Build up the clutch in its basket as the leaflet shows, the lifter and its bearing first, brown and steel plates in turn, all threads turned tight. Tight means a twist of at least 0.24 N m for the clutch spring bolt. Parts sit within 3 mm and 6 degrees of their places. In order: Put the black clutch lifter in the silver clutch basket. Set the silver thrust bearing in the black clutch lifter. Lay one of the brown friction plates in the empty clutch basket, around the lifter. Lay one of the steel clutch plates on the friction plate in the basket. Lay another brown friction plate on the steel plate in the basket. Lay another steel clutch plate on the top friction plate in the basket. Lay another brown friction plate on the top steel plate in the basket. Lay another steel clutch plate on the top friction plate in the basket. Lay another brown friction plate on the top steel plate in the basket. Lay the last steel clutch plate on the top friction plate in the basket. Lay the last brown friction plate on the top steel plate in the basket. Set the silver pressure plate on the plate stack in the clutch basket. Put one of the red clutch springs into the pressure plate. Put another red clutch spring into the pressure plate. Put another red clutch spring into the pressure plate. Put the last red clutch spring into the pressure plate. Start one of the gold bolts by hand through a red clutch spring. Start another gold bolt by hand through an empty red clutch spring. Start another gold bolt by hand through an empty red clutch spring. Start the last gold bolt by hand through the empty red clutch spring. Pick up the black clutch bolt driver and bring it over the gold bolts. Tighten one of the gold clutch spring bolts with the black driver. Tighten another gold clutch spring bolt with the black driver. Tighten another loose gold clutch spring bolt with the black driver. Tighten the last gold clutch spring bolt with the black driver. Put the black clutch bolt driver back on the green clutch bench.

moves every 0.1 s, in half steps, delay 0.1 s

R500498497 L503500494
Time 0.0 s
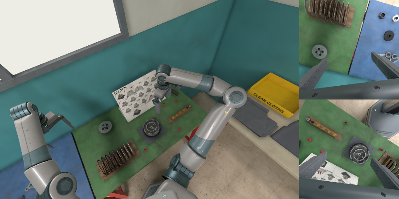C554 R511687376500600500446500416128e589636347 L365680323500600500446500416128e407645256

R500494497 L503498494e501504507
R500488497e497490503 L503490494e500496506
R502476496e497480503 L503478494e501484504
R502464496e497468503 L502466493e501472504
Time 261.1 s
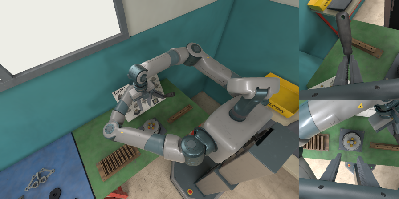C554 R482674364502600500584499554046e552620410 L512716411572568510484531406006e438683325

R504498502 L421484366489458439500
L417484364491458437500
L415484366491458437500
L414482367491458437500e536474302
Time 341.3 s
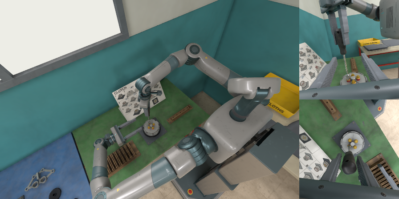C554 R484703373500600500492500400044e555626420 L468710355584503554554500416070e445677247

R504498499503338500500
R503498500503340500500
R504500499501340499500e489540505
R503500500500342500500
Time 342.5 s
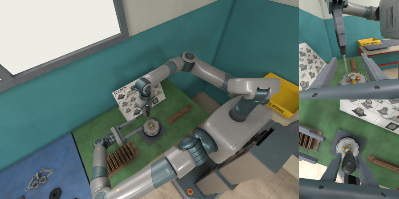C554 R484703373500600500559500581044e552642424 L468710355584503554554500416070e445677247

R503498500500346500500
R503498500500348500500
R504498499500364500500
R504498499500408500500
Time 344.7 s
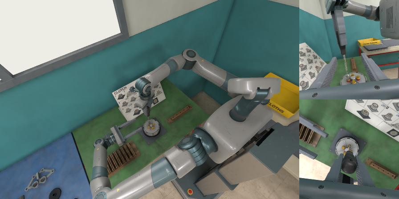C554 R484703373500600500564500577033e553637423 L468710355584503554554500416070e445677247

R503498500500650500500e499484490
R503498500500656500500
R503498500500660500500e503462483
R504498499500662500500
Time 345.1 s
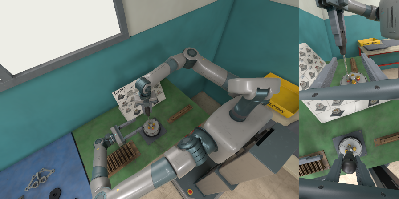C554 R484703373500600499600500506033e554634423 L468710355584503554554500416070e445677247

R504498499500662500500
R504498499501662499500e502460476
R503498500500662500500
R503498500500662500500e502456470
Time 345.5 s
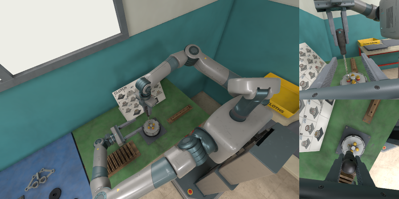C554 R484703373499600500568500426033e555627421 L468710355584503554554500416070e445677247

R504498499500662500500e504456469
R504498499500662500500e504452463
R504498499500662500500
R504500499500662500500e504452458
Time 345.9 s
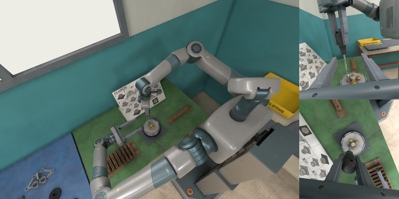C554 R484703373499600500485500401033e556620416 L468710355584503554554500416070e445677247

R504500499500660500500
R504500499500658500500e504454452
R504498499499650501500
R503498500499642501500e501478472
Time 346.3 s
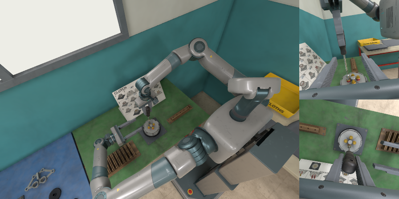C554 R484703373500600501414500448033e557611410 L468710355584503554554500416070e445677247

R503498500499636501500e499490482
R503498500499634501500e495502494
R503498500499610501500
R503498500500570500511
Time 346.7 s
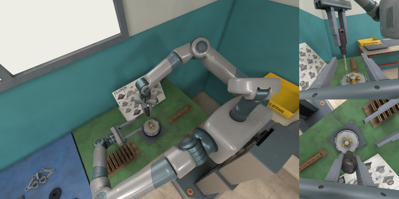C554 R484703373500600500403500522033e558608406 L468710355584503554554500416070e445677247

hold
hold
R503498500
hold
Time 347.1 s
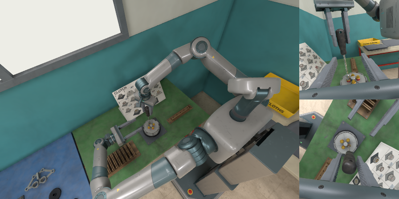C554 R484703373500600500414500551044e558607405 L468710355584503554554500416070e445677247

R503498500499472501500
R503498500500428500500
R504498499500388500500
R503498500500364500500e487554542
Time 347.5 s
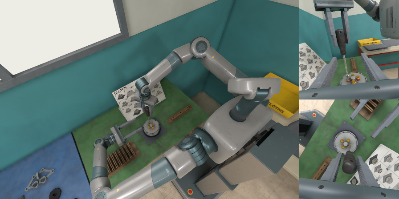C554 R484703373500600500408500540044e558609407 L468710355584503554554500416070e445677247

R503498500500356500500
R503498500500354500500e488552534
R504498499500352500500
R504500499500352500500e488550525
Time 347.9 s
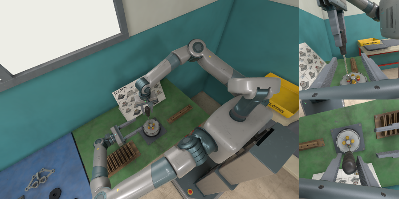C554 R484703373500600500406500466044e557616414 L468710356584503554554500416070e445677247

R504500499500352500500
R503498500500352500500
R503498500500352500500e488546517
R503498500501352501500
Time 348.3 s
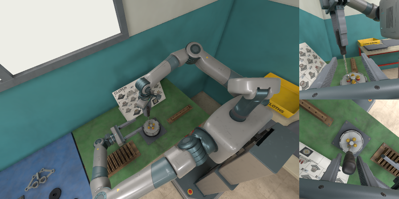C554 R484703373500600500460500408044e555624419 L468710355584503554554500416070e445677247

R503498500501352501500
R504498499501352501500e487542509
R503498500500352500500
R503498500501352499500e490534504
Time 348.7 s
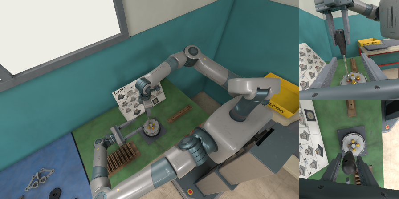C554 R484703373500600500539500408044e554631422 L468710355584503554554500416070e445677247

R503500500501352499500
R503498497501352501500e490530501
R504498499500352500500
R504498499500352500500
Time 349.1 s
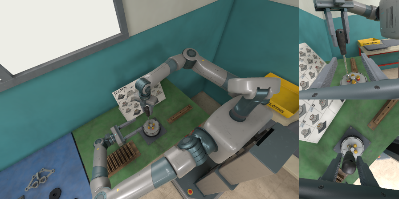C554 R484704373500600500594500465044e553636423 L468710355584503554554500416070e445677247

R504498502500380500500e493524501
R503498500500424500460
R503498500501466501460
R504498499501490501465
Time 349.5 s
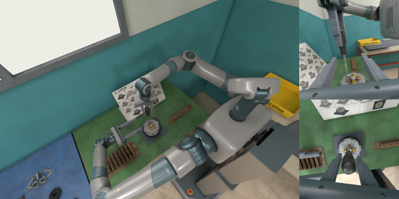C554 R484703373500600500594500533035e552640424 L468710355584503554554500416070e445677247

hold
R503498500
R503498500500530500500
R503498500500576500500
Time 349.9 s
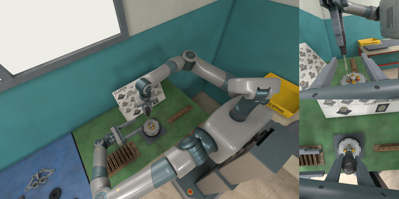C554 R484703373500600500593500537033e552640424 L468710355584503554554500416070e445677247

R503498500500618500500e500480492
R503498500500642500500
R503498500501650501500
R503498500501654501500e503466486
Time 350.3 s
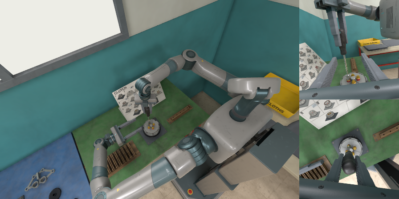C554 R484703373500600500599500488033e553637424 L468710355584503554554500416070e445677247

R503498500501656501500
R503498500501656501500
R503498500501638501500e502470484
R503498500501610501500
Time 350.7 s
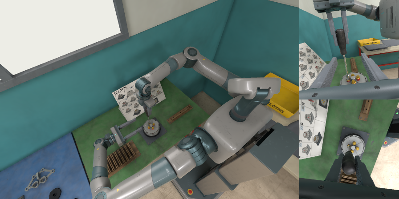C554 R484703373500600500557500418033e554632422 L468710355584503554554500416070e445677247

R503498500501584501500
R503498500500568500500e500478486
R503498500500562500500
R503498500500562500500
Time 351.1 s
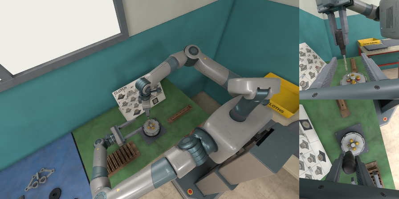C554 R484703373500600500505500400033e555628421 L468710355584503554554500416070e445677247

R503498500503562500500
R503498500503560500500
R503498500501560501500
R504498502501560501500
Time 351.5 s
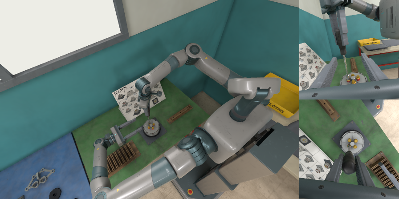C554 R484703373500600500472500404033e555625419 L468710355584503554554500416070e445677247

R504498502500562500500
R504498502500562500500e499482484
R503498500501562499500
R504498499501562499500
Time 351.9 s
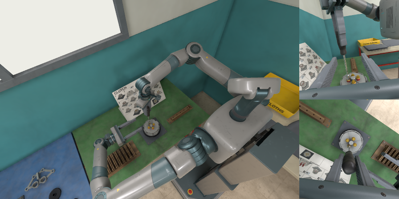C554 R484704373500600499442499418033e556623419 L468710355584503554554500416070e445677247

R504498499501554499500
R503498500500500500500
hold
hold
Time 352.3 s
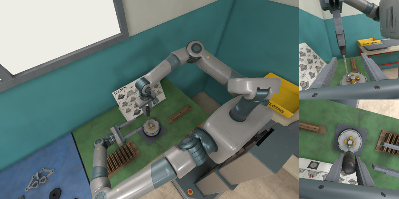C554 R484704373499600500423499436033e556620417 L468710355584503554554500416070e445677247

hold
hold
R504498499500502500500
R504498499500516500500
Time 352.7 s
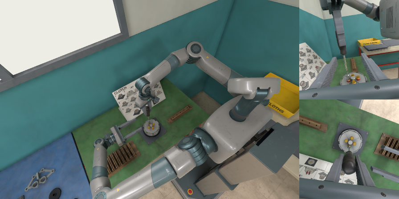C554 R484704373500600499430499429033e556622418 L468710355584503554554500416070e445677247

R504498499500532500500e498490489
R503498500500544500500
R504498499500546500500
R504498499500536500500
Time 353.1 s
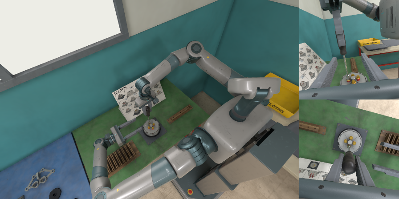C554 R484704373500600500421499439033e556620417 L468710355584503554554500416070e445677247

hold
hold
hold
hold
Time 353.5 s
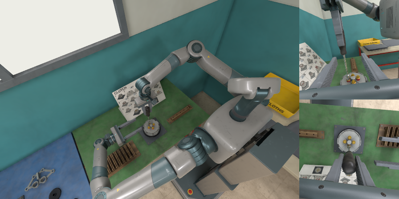C554 R484704373499600500413499450033e556619416 L468710355584503554554500416070e445677247

R503498500500494500500
R503496500500486500500
R503492500500484500500
R504484499
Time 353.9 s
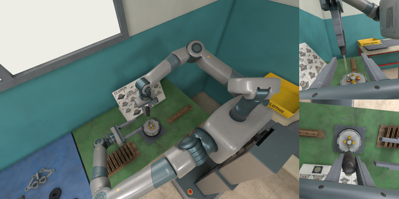C554 R484703373500600500415499447033e556619416 L468710355584503554554500416070e445677247

R504478499
R504476499
hold
R503488500
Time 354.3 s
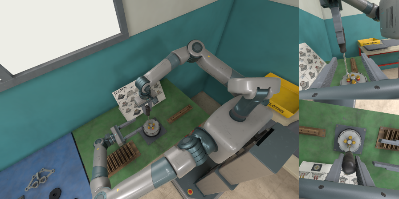C554 R484701373500600500417500444033e557619416 L468710355584503554554500416070e445677247

hold
hold
hold
hold
R507498496500456500500e496512501
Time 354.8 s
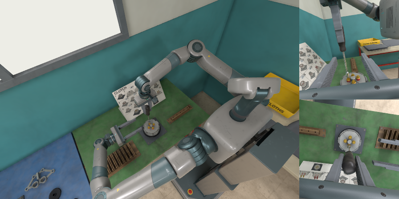C554 R484700373500600500417500444033e557618416 L468710355584503554554500416070e445677247

R509498492500412500500e491526508
R510498490500376500500e490538515
R510498490501364501500e488542517
R510498490501362501500e487544515
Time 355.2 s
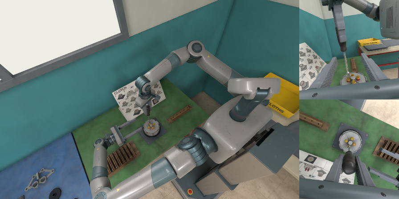C554 R485700372500600500442500419033e556621418 L468710355584503554554500416070e445677247

R512498489501360501500e487540512
R512498489500360500500e487540509
R512498489500358500500e488538508
R510498490500358500500e487540507
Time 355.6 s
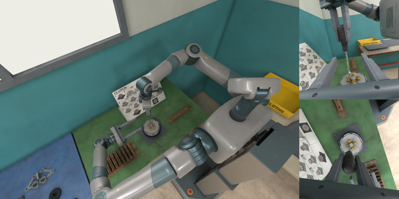C554 R486700370499600500514500401033e555627421 L468710355584503554554500416070e445677247

R510498490500358500500e489538505
R510498490501358501500e487536504
R510498488501358501500e489534502
R510498488501358501500e489534502
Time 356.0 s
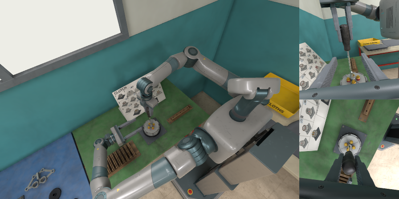C554 R487700369500600499580500440033e554633422 L468710355584503554554500416070e445677247

R512498489500358500500e489532500
R512500489500358500500e489532500
R512498489500358500500e490528498
R512498489501358501500
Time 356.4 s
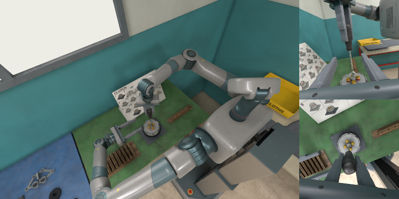C554 R488700367500600500599500513033e553637423 L468710355584503554554500416070e445677247

R512498489501358501500
R512498489500358500500
R512498489500358500500e490524495
R510498490500358500500e490524495
